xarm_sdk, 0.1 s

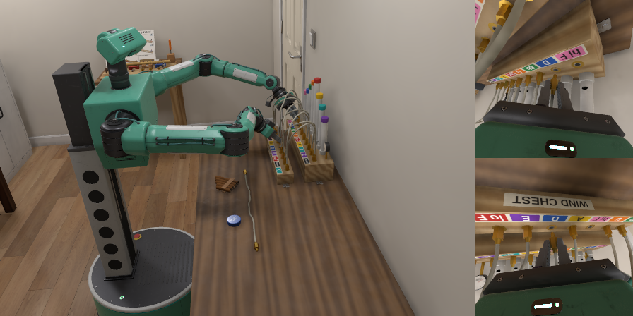R 680 116 93, 66 25 -71, -35 94 1, 15. L 793 274 128, 50 -50 -70, 71 71 0, 15. Base. Camera 455 -1505 921, 2 87 -49, 100 -5 -6
right.set_servo_cartesian([680.3, 116.5, 93.5, 179.1, 44.9, -160.3])
right.set_gripper_position(117)
left.set_servo_cartesian([793.5, 274.0, 128.4, 179.6, 45.3, 134.7])
left.set_gripper_position(117)
base.move(0.0, 0.0, 0.0)

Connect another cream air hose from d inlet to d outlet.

right.set_servo_cartesian([680.1, 116.0, 91.9, 178.8, 45.1, -160.6])
right.set_gripper_position(2)
left.set_servo_cartesian([793.6, 274.1, 126.9, 179.8, 45.5, 134.9])
left.set_gripper_position(3)
base.move(0.0, -0.2, 0.0)
